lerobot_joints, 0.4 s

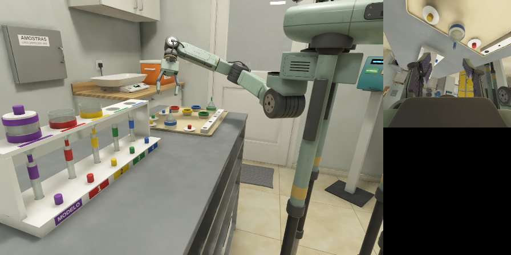R joints 43 99 -71 77 -48 105 -92, 722 74 175, -31 49 -81, -68 -71 -17, 70. Torso joints 617. Base. Camera 22 837 343, 56 -77 -32, -80 -59 2
{"j1.pos": 42.9, "j2.pos": 99.4, "j3.pos": -70.9, "j4.pos": 76.6, "j5.pos": -48.1, "j6.pos": 104.7, "j7.pos": -91.5, "grip.pos": 59, "t1.pos": 617.3, "forward.pos": 0.0, "left.pos": 0.0, "turn_left.pos": 0.0}

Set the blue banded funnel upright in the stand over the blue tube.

{"j1.pos": 42.4, "j2.pos": 97.3, "j3.pos": -77.7, "j4.pos": 68.6, "j5.pos": -39.0, "j6.pos": 108.4, "j7.pos": -89.5, "grip.pos": 59, "t1.pos": 618.2, "forward.pos": -0.1, "left.pos": 0.0, "turn_left.pos": 0.0}
